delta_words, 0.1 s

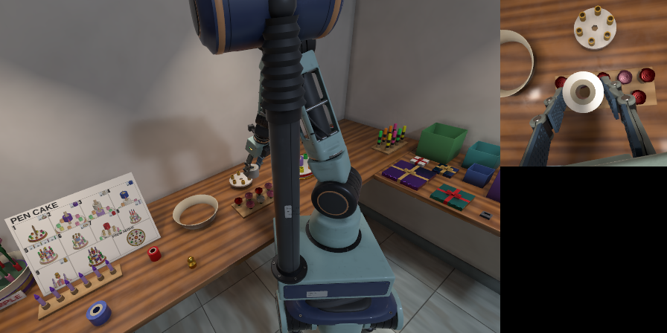R -50 575 897, -28 91 30, 74 0 68, 56. Base. Camera 773, -6 53 85, 99 11 0

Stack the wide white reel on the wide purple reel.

R right 36 up 11 away 39 cw 5 close 12
